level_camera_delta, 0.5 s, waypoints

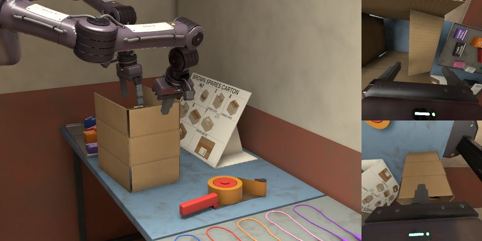R -52 411 1436, -28 85 45, -85 0 -52, 0. L -176 434 1681, 9 99 6, -52 0 85, 110. Base. Camera 1511, 0 30 96, 100 1 0

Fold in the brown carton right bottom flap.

R476538541500499500500 L492570490494500509500 B500500500
